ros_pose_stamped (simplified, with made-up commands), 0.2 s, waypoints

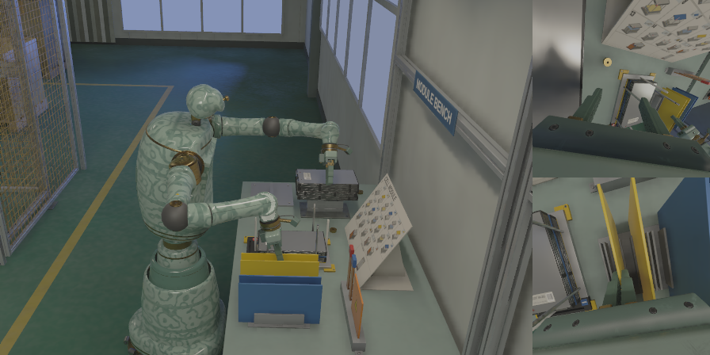R 436 -455 146, 26 0 -97, 1 -100 1, 4. L 643 12 210, 0 -51 -86, 0 -86 51, 65. Base. Camera 387 -1964 1155, 0 90 -43, 100 1 2
right_pose: {position: {x: 0.4359, y: -0.4550, z: 0.1455}, orientation: {x: 0.992, y: 0.005, z: 0.129, w: 0.003}}
right_gripper: {position: 0.0035}
left_pose: {position: {x: 0.6435, y: 0.0124, z: 0.2100}, orientation: {x: 0.964, y: 0.002, z: 0.000, w: 0.264}}
left_gripper: {position: 0.0651}
base: {forward: 0.0000, left: 0.0000, turn_left: 0.000}

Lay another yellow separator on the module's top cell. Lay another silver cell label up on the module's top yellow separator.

right_pose: {position: {x: 0.4368, y: -0.4538, z: 0.1831}, orientation: {x: 0.992, y: 0.004, z: 0.129, w: -0.002}}
right_gripper: {position: 0.0000}
left_pose: {position: {x: 0.6468, y: 0.0463, z: 0.1945}, orientation: {x: 0.964, y: 0.000, z: -0.002, w: 0.266}}
